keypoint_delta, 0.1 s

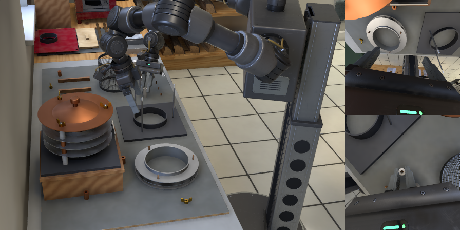R -82 976 1763, -15 87 -48, -96 0 30, 15. L -91 790 1352, 34 94 -1, 1 1 100, 110. Base. Camera 1019, 2 53 85, 100 -3 0

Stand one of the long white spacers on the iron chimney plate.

R500494500486500504513500496 L500500500 B500500500
